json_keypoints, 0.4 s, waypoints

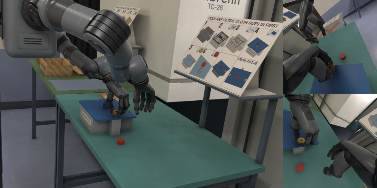R 458 -182 967, 0 -1 -100, 82 58 0, 36, tips 17 21 124, 26 72 124, 6 73 125, -15 73 121. L 410 -46 911, 0 0 -100, -50 87 0, 21, tips 17 -27 123, 25 -65 124, 6 -65 125, -14 -60 121. Base. Camera -104 -1200 1366, 46 84 -28, 89 -45 10
{"right": {"points": [458.0, -180.9, 1086.6, 435.3, -197.6, 966.7, 480.7, -165.6, 966.5], "thumb": [16.8, 20.6, 123.5], "index": [25.8, 72.3, 124.4], "middle": [5.6, 73.1, 125.0], "ring": [-14.9, 72.6, 121.4]}, "left": {"points": [409.6, -45.6, 1031.4, 399.3, -28.1, 911.3, 419.9, -63.8, 911.4], "thumb": [17.5, -27.0, 123.5], "index": [25.1, -64.8, 124.3], "middle": [5.6, -64.6, 124.7], "ring": [-13.7, -60.0, 120.7]}, "base": [0.0, 0.0, 0.000]}

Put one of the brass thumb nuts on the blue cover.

{"right": {"points": [457.9, -181.0, 1086.6, 435.1, -197.8, 966.7, 480.7, -165.5, 966.5], "thumb": [16.7, 20.2, 123.7], "index": [25.9, 72.3, 124.3], "middle": [5.6, 73.2, 125.0], "ring": [-14.9, 72.2, 121.3]}, "left": {"points": [409.0, -45.1, 1025.2, 402.5, -34.2, 905.1, 415.5, -56.9, 905.2], "thumb": [18.6, -44.0, 118.5], "index": [24.2, -55.4, 121.5], "middle": [5.6, -57.8, 122.4], "ring": [-14.2, -59.9, 120.7]}}
